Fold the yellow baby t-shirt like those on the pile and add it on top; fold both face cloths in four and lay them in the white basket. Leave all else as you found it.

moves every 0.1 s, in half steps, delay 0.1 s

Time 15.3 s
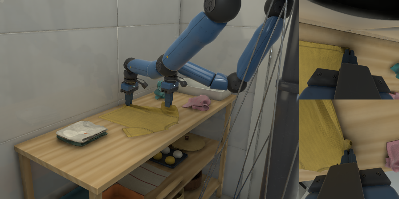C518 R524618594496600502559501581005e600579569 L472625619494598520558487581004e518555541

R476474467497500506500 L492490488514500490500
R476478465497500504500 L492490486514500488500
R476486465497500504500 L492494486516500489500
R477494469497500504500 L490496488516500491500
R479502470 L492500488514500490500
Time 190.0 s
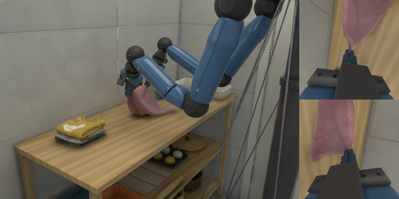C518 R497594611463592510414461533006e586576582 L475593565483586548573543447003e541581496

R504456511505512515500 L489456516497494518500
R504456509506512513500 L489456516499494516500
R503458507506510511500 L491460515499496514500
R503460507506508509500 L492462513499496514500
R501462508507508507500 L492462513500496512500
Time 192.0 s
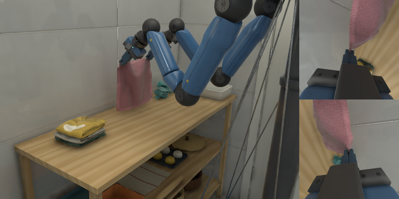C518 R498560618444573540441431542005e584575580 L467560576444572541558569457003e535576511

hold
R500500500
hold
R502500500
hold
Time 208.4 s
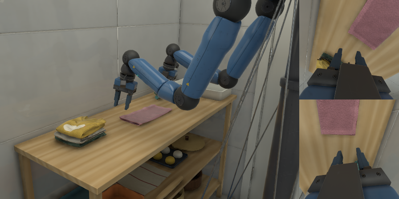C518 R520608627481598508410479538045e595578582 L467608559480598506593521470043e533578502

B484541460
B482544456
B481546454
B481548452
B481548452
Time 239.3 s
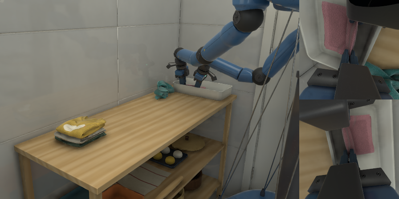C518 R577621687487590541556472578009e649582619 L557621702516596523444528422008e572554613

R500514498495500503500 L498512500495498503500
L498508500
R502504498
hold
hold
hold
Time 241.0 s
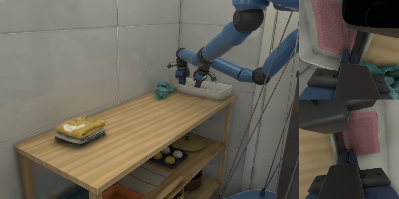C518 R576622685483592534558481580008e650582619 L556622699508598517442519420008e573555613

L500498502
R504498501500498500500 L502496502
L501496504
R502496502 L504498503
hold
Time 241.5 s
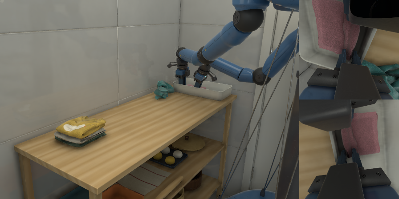C518 R576622685483592534557481580021e650582619 L556621700508598517442518420021e573554613

L502498500
R500498500
R502496500
R500494500 L500494498
R498492498 L500490498502500498500
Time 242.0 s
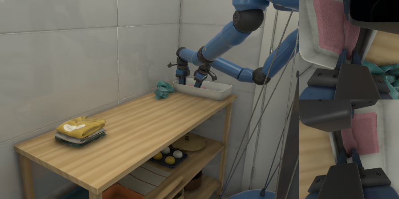C518 R576621685483592534557481580021e650582620 L556621700508598517442518420021e574554614

R497486495 L499486496
R497480495502500498500 L497482493
R498478498 L497478495
R498476498 L498476498502500498500
R498474498502500498500 L500474498
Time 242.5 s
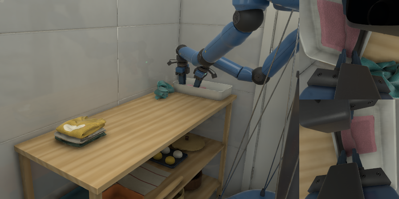C518 R576617685483592535557480580021e649582620 L555616699508598518442520421021e574556612

R500474498 L500474498502500498500
R500470500505500497500 L500470500505500497500
R500466500505500497500 L500466500
R500462500503500496500 L500462500503500496500
R502460500503500496500 L502460500503500496500
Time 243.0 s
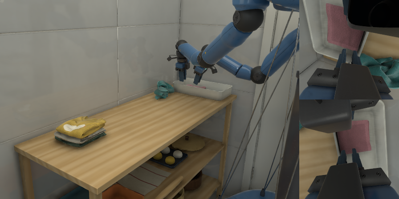C518 R575608684485591538556476579021e647580620 L556608699510597521443524421021e573558610

R502456500505500497500 L502458500505500497500
R500458500 L500458500
R500472500 L500474500
hold
L502500500
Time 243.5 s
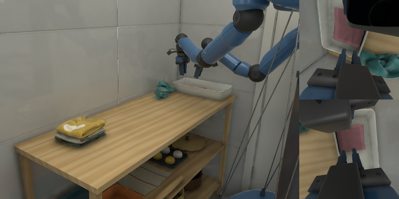C518 R576599684487591540556473579021e644578621 L556599699512596524443527422021e572558610

hold
L500498498
R504496499502498500500 L495494493500496498500
R508492499502496500503 L492490488499492496500
R511490498502496498500 L490486486499490494500
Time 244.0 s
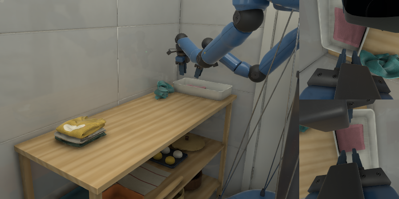C518 R576599685486590541555473579021e645579621 L555598698513596524445527421021e572558610

R509490498502494498500 L490486486499490494503
R509490498502494500500 L489486484499490496500
R509490498502494500504 L489486484497490495504
R509490498502494500500 L489486484497490493500
R511492496500494500500 L489486484497488493500
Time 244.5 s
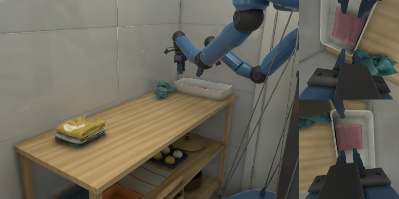C518 R579596684484590541550471581025e647580620 L552595694516596524455528415025e570560608

R511492496500494500500 L487488481497488493500
R509490498502494500503 L486488479497488493503
R507488497502494500500 L484488479497488493500
R507488495502492498500 L484490479497488493500
R507490495502492498500 L484492477498486491500
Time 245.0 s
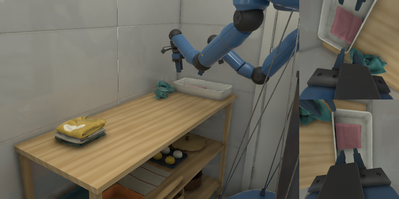C518 R581593683482589541546470584028e649581620 L548591689519595524467529410028e567561606

R507490495502490500500 L484494475498484491500
R505490497504486501500 L481496472496480489500
R505490497506482499500 L479498472496476487500
R503490494506478499500 L475500469495472485500
R501490494506476499500 L473500469495470483500
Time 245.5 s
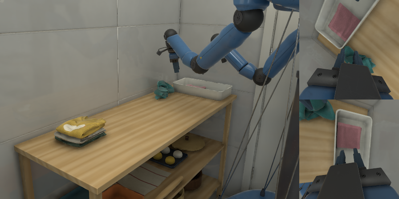C518 R583591682477588542534467588028e651583619 L543590682524594525488528405028e564564601

R501490494506474499500 L470500466493468482500
R501490494506474499500 L468500466493468482500
R501490492508474501500 L468500466495468483500
R500492490508474501500 L466502463493468482500
R498492489506474499500 L466502463493468480500
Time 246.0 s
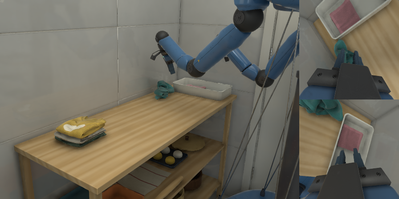C518 R583588680466585541511461591028e654585618 L534591672532591528521522405028e558567595

R496490491506474499500 L465500467495466481500
R497492493508472499500 L467502469493466482500
R498494491508472499500 L469504472493468482500
R498494491506474499500 L470504474493468482500
R496492491506474499500 L474502477495468483500
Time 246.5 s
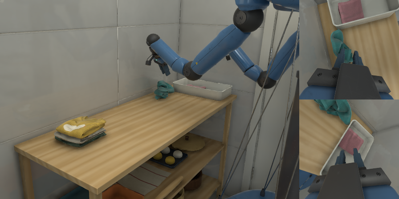C518 R582586678457582537488454588028e657586617 L525592664537586534553510416028e553570588

R495494493506474499500 L477502480495470483500
R495494493506476499500 L479504482495470483500
R495494495506476501500 L479508484495472485500
R495496495506476501500 L480510486494474487500
R495496495506476499500 L482510488494474487500
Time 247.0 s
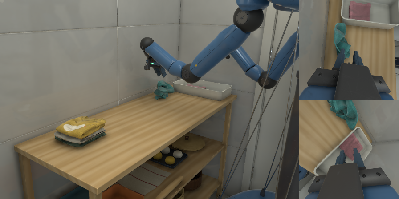C518 R581585676449581530467449580028e658586617 L519593658540582541575496434028e550572583

R493496493506478499500 L482512488495474485500
R493496493506480501500 L484514489496476487500
R493496495506480501500 L483516491496476487500
R493496497506480499500 L485514491496478487500
R493496497504482499500 L487514492496480489500
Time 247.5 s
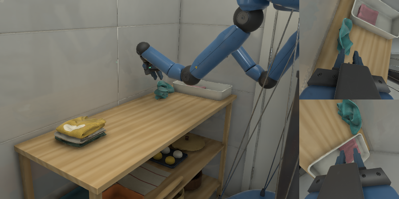C518 R579584675444579524452445568028e659586618 L514597656540579547587483454028e549573579

R495498495504482499500 L487514494496480491500
R495498495504484501500 L489514496496482491500
R495498495504484501500 L491514496498482489500
R493498495504484501500 L491514496498482489500
R493498497504486499500 L491514496498484491500
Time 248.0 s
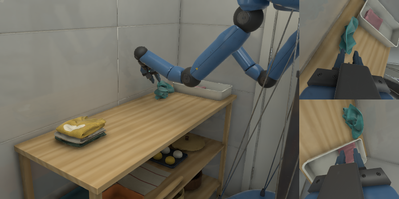C518 R577583673440578518441442557028e659586620 L511601654539576552592473471028e549575576

R494498497504486499500 L491514496498484491500
R494498497502486500500 L493514497498484491500
R494498497502488500500 L494512499497486493500
L496506499497492495500
R500500498502498500500 L498502500
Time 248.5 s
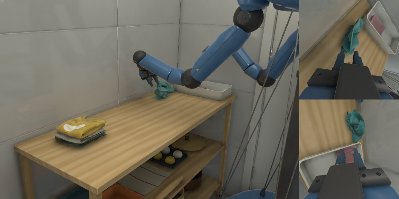C518 R575583673439578513435441548028e658585621 L509605654537575555592465485028e549576574

hold
hold
R500498500 L506502503
L513506506
L517510509
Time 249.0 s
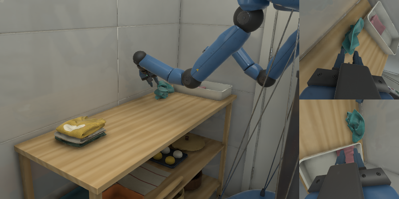C518 R575583672439578513435441547028e658585621 L509605654537575555592465485028e549576574

L516512511
L516514513502500502500
L516514513
L514514513
L512514512
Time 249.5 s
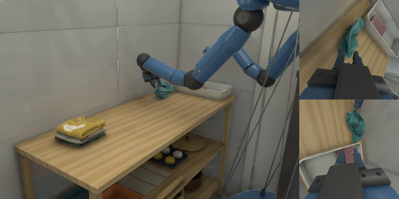C518 R575583672439578513435441547028e658585621 L513609657536575555593466485028e553578575

L510514512
L508514512
L506514509
L505510507
L503508505
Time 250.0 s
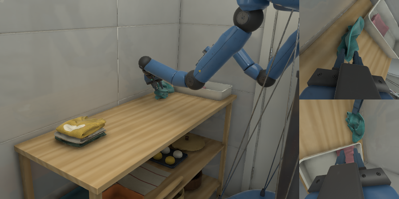C518 R575583672439578513435441547028e658585621 L516613661537575555593466485028e554578576

L503508505
hold
hold
hold
L498498500498498500472
hold
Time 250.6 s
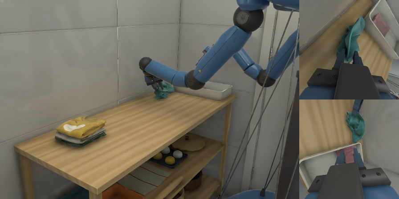C518 R575583672439578513435441547028e658585621 L516614661537575555593466485028e554578576

L500500498
hold
hold
L500498500
L500490498501502504500
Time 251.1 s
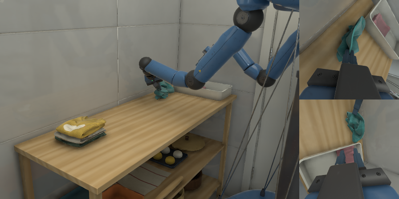C518 R575583672439578513435441547028e658585621 L516614661536575555593465486003e554578576

L499482494500504510500
L499480492499506514500
L499478494501506514500
L499476494501506514500
L501474492501506516500
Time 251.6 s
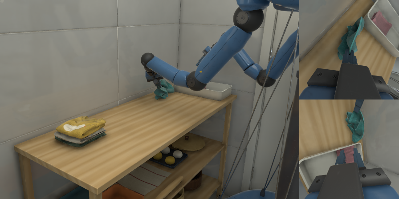C518 R575583672439578513435441547028e658585621 L516609660530578554595475482003e556579575

L501472492501506518500
L501470492501506518500
L503466493503508519500
L503464493502508523500
L505462493501510527500
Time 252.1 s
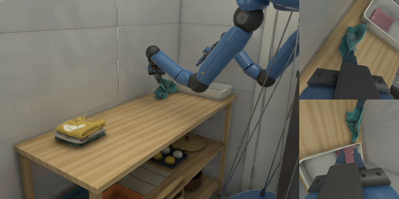C518 R575583672439578513435441547028e658585621 L516601658520582553597493476003e558581574

L508460491502512531500
L510456490502512533500
L510452490502512533500
L510450490502512535500
L512452488501514537500
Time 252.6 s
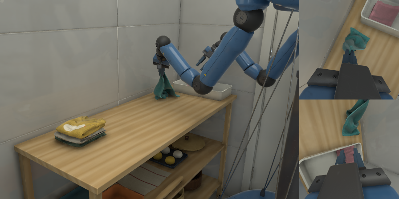C518 R575583672439578513435441547028e658585621 L518589655500584554591522466003e563583574

L512452488504514535500
L512452490504512535500
L514454490502512533500
L514454492502512531500
L513456494503510529500
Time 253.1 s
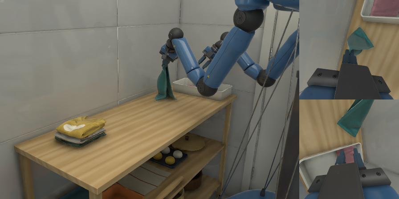C518 R575583672439578513435441547028e658585621 L522576652479580557575550457003e568585574

L513460496501510527500
L515464497502508525500
L514464499502508523500
L514466501502508521500
L512468500501506518500
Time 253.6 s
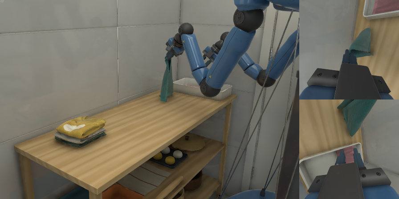C518 R575583672439578513435441547028e658585621 L526566651466572560557567452003e572586574

L512472500501506518500
L512474500501506516500
L512476502501506516500
L512476502501506514500
L512478502501506514500
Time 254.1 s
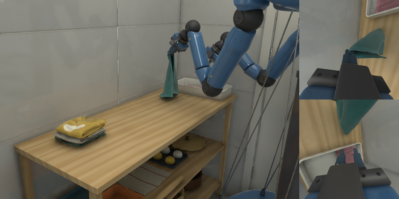C518 R575583672439578513435441547028e658585621 L529558651458566563542575449003e575586576

L512480502501506514500
hold
L502496500
hold
hold
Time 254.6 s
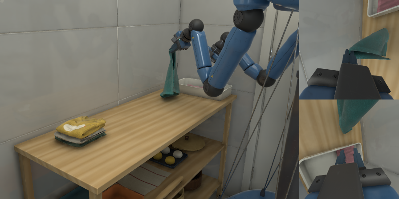C518 R575583672439578513435441547028e658585621 L531555652456562565535578449003e576586576

hold
hold
hold
hold
hold
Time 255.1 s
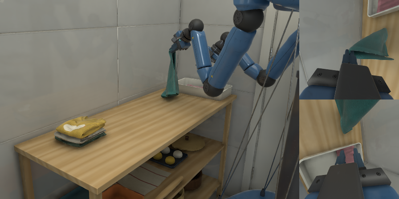C518 R575583672439578513435441547028e658585621 L531555652456562565535578449003e576586576

hold
hold
hold
hold
hold
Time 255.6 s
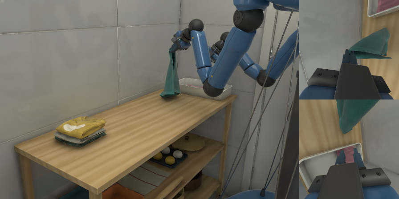C518 R575583672439578513435441547028e658585621 L531555652456562565535578449003e576586576

hold
hold
hold
hold
hold
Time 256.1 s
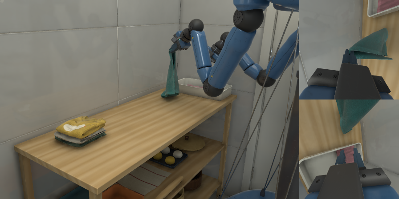C518 R575583672439578513435441547028e658585621 L531555652456562565535578449003e576586576

hold
hold
hold
hold
hold
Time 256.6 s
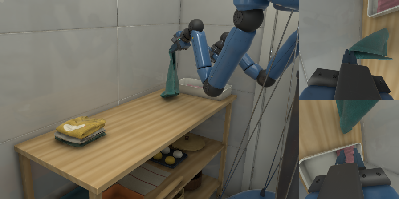C518 R575583672439578513435441547028e658585621 L531555652456562565535578449003e576586576

hold
hold
hold
hold
hold
hold
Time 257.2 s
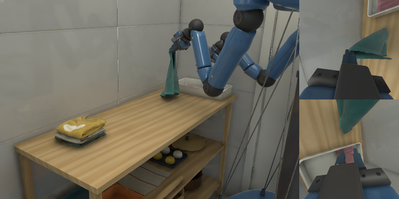C518 R575583672439578513435441547028e658585621 L531555652456562565535578449003e576586576

hold
R500498500 L500496500
R500490500e500488502 L500488500e500490498
R500474500e500474502 L500476498e503476496
R500460500e500462502 L500462498e502464498
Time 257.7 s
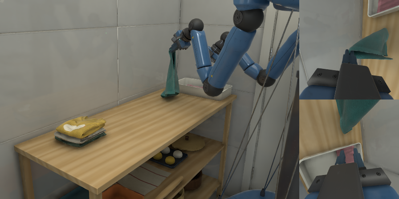C518 R575582673439578513435441547028e658584621 L531554652456562565535578449003e576585576

R500450498e497456504 L502450498e499456506
R500448498e495456503 L502446500e497454507
R500452500e497456504 L500452500e499456504
R500460500e500458500 L500458500e500460498
R502460500e500458500 L500460500e502460498
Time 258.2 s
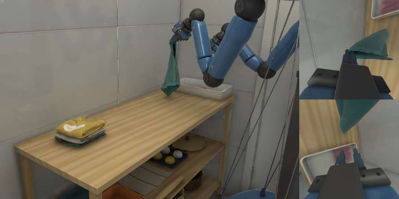C518 R575569672439578513435441547028e657573622 L531542652456562565535578449003e576574578

R502460498e500460500 L500460500e502460498
R500458500e500458500 L500458498e500460498
R500460500e500458500 L500458498e500460498
R500466500e502460498 L500466500e503464493
R500478498e505470495 L500478500e506472489
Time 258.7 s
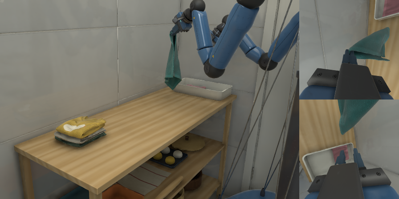C518 R575558673439578513435441547028e657561622 L531530652456562565535578449003e576562577

hold
hold
hold
hold
hold
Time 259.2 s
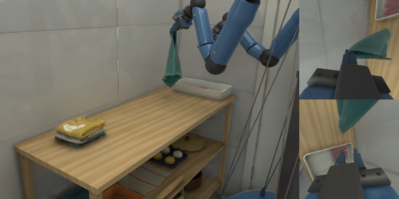C518 R575556672439578513435441547028e658558621 L531528652456562565535578449003e576559576

hold
hold
hold
B500501501
B501505508
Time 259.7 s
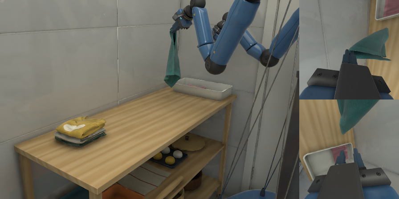C518 R575556672439578513435441547028e658558621 L531528652456562565535578449003e576559576

B502515522
B503526538
B503535551
B503541561
R491500494500500498500 B503546567
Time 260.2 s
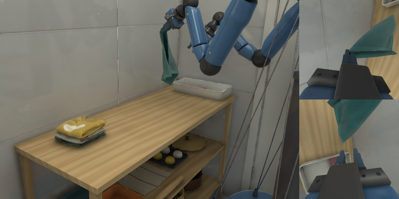C518 R554556661437578506430440540028e641558617 L513527636449562559540578452003e565559564

L499498496502500500500 B503547569
B503545567
B503540561
B503534552
B502525539
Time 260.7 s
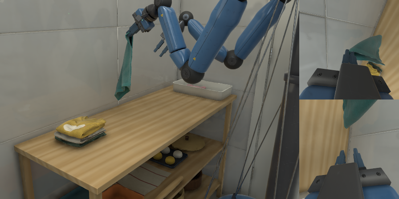C518 R506556619439578491422441521028e602557601 L472528584436562545551579465003e542559530

B501515524
R507498505 B501505509
hold
hold
hold
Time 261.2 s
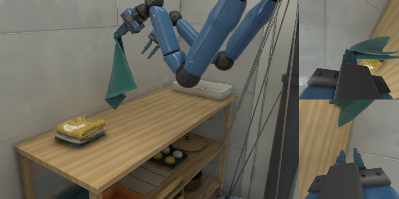C518 R494556604439578486421441515028e591557594 L463528567432562540553579469003e537559518

hold
hold
hold
hold
hold
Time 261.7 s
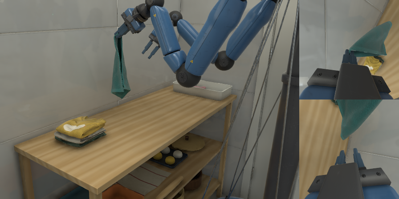C518 R494556605439578486421441515028e591557594 L462528567432562540553579469003e537559518

hold
hold
hold
hold
hold
